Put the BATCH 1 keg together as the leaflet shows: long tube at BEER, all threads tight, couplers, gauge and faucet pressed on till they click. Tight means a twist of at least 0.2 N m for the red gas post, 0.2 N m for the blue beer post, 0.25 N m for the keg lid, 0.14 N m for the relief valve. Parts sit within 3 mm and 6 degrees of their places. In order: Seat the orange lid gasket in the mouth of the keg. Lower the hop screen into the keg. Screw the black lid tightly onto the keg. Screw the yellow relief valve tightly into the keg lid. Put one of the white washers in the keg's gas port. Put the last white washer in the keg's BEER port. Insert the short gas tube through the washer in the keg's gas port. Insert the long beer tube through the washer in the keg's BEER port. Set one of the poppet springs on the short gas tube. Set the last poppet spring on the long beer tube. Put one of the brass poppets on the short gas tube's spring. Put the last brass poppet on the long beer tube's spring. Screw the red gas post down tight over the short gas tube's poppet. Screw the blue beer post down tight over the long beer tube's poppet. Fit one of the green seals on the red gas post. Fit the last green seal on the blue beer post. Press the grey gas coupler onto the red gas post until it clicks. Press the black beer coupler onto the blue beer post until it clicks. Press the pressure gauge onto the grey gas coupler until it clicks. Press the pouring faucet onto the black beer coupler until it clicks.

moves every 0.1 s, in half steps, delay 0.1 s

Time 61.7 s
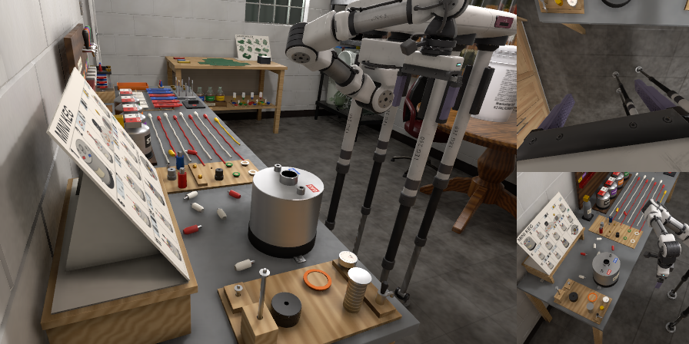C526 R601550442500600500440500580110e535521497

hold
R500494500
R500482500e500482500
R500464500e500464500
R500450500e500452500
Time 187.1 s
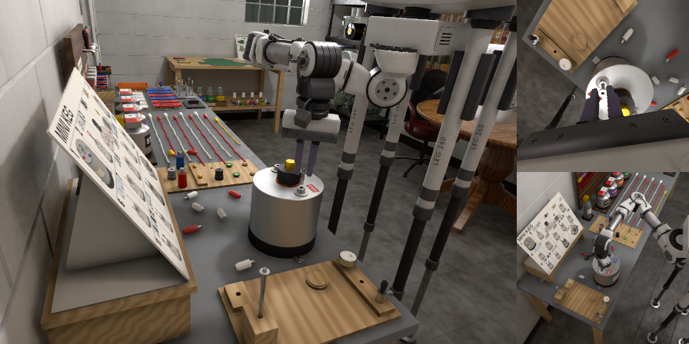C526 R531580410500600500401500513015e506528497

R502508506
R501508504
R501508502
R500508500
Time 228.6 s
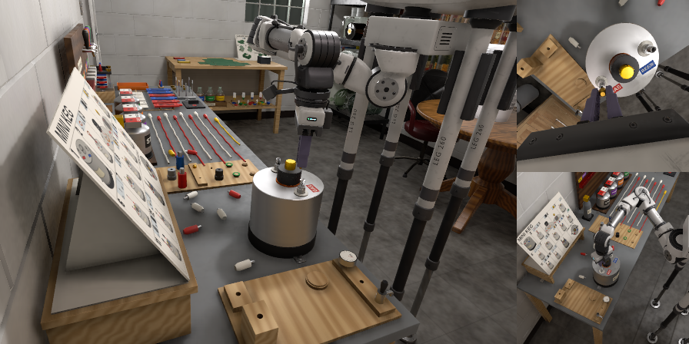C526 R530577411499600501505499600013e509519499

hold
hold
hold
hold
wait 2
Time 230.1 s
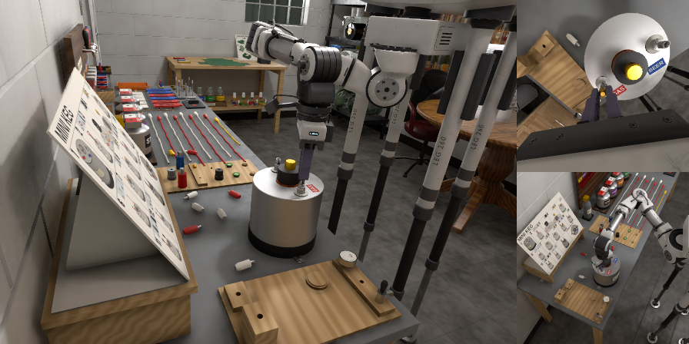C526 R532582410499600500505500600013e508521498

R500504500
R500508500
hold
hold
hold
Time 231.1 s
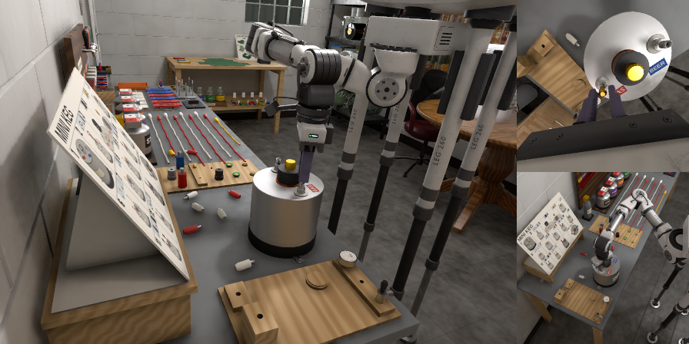C526 R532583410500600500505500600023e507522498

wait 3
R500482500
R497464503
R484452519e511476528
R469452540
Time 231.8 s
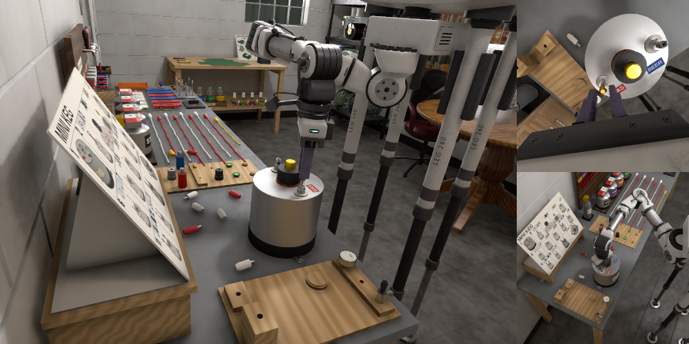C526 R531579411499600500505500600023e509519500

R451466566
R439488582500500500505
R433508587e528520600
R433518587e531524594
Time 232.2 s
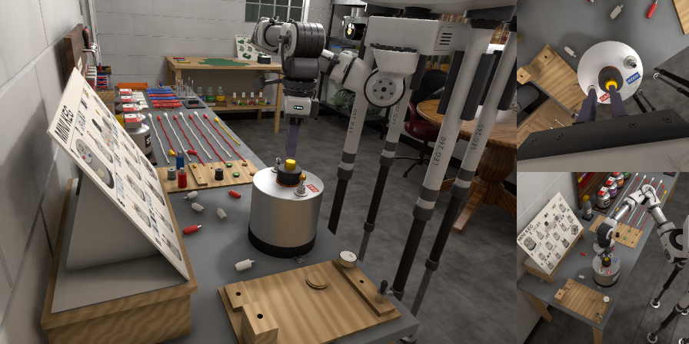C526 R523573422500600500505500600023e512520512

R434524586e534526585
R434528586e535532581
R434532586e537532574
R434536586e538532565
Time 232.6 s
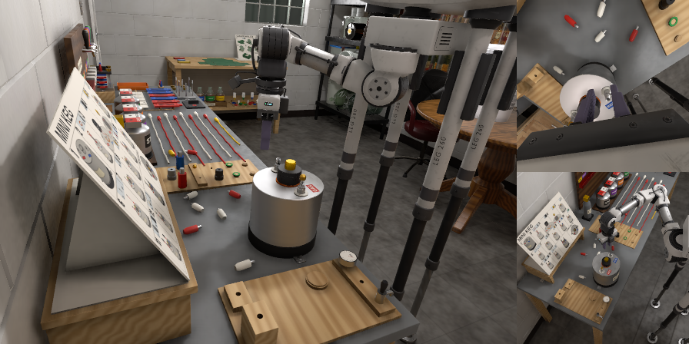C526 R509578441500600500505500600028e518525531

R436538585e538530559
R436540582e537528552
R436542582e536530548
R436544582e534530542
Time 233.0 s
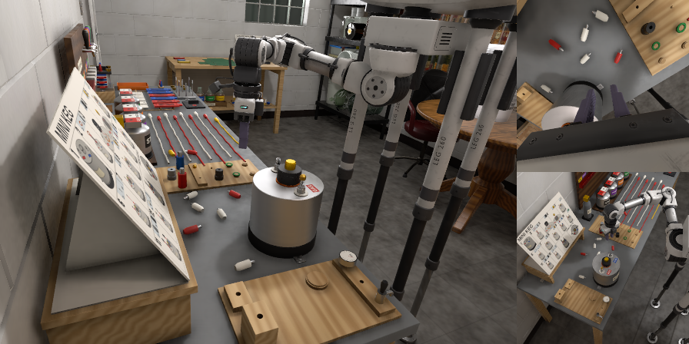C526 R494587460500600500505500600028e528534546

R436544582e531528536
R436546582e526524527
R437548581e525526526
R437548581e520528520
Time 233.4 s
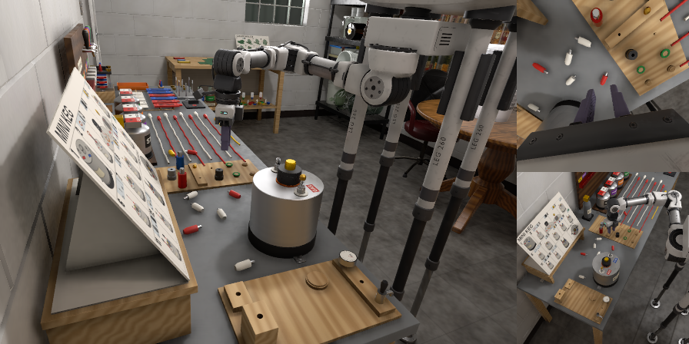C526 R483595475500600500505500600028e533538551

R439550579e516528515
R439554579e513526512
R439556576
R441558575
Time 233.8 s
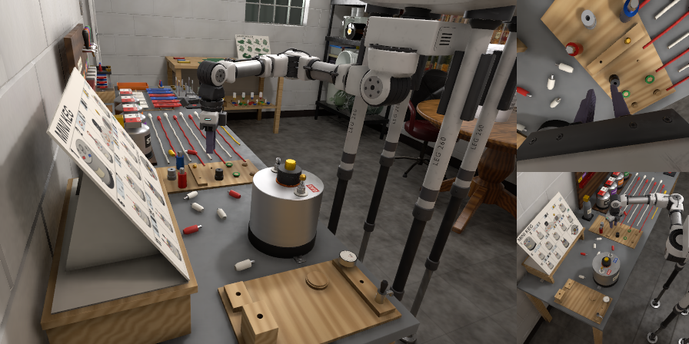C526 R469607494501600500505500600028e536545554

R445562571500500503500
R451560563e496526495
R464552544
R478538524
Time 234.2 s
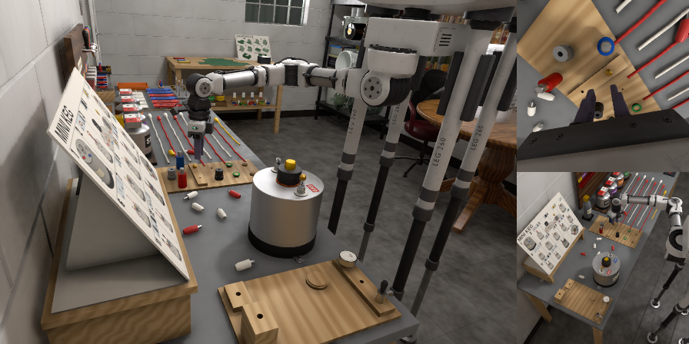C526 R458619508500600500505500600028e536551554

R492522509
hold
hold
hold
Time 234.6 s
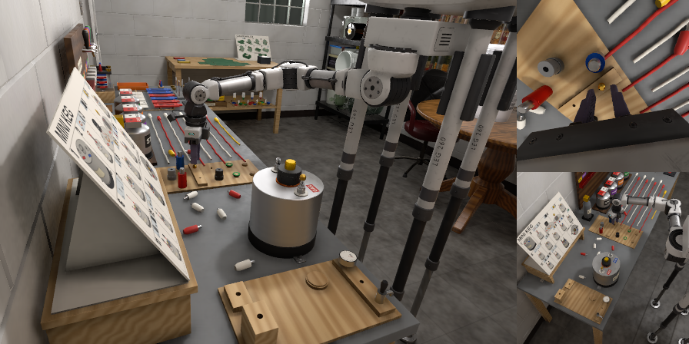C526 R457623510500600500505500600028e536553553

hold
R497514497
R496526495500500500497
R497530497
R499522498
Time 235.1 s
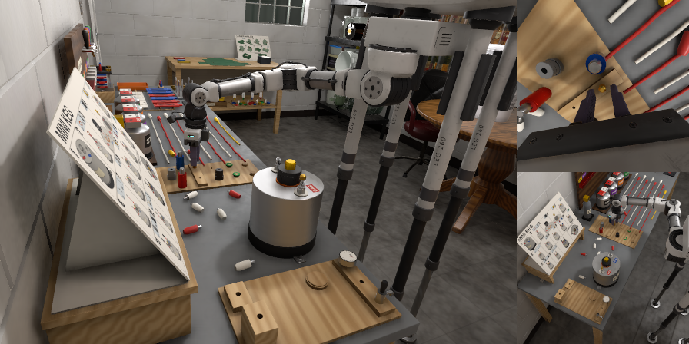C526 R456626509500600500505500600028e535554553

R500512500
R500504500500500500497
hold
R500500500500500500497
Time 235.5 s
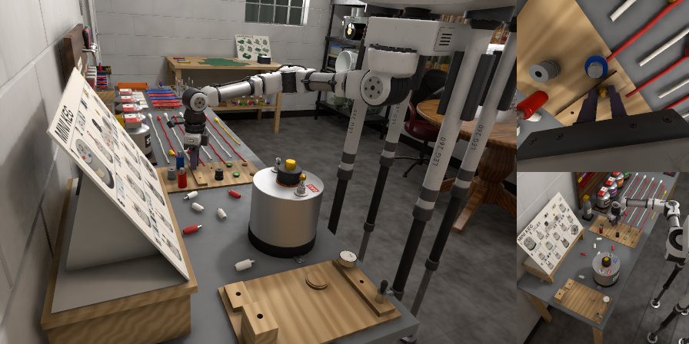C526 R456629509500600500505500600022e535556552

hold
R500500500500500500497
hold
R500500500500500500497
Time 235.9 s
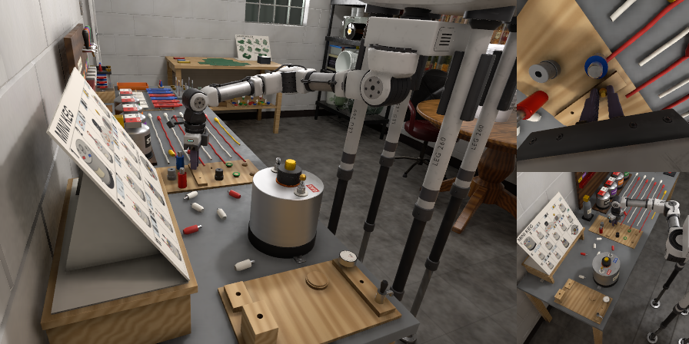C526 R456629509500600500505500600016e535556552

hold
R500500500500500500497
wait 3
R500484500
R505466496
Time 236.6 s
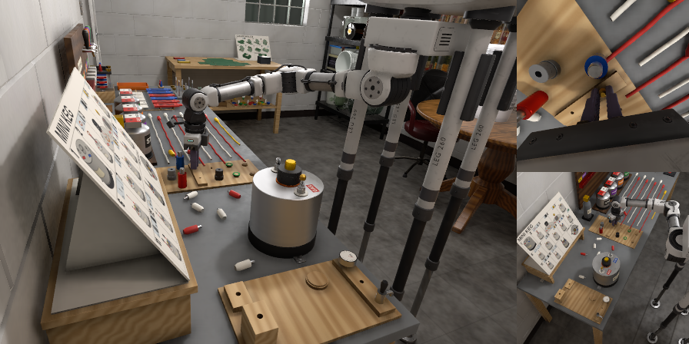C526 R456629509500600500505500600013e535556552

R518448481e505468509
R535440461e505464509
R551436443e509466511
R562436434e508466509
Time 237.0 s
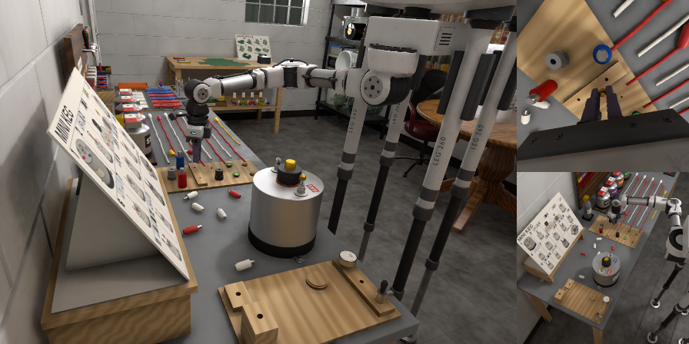C526 R460620506500600500505500600013e536551554

R568438428
R568442425500500497500
R568444423
R568446423e487468488
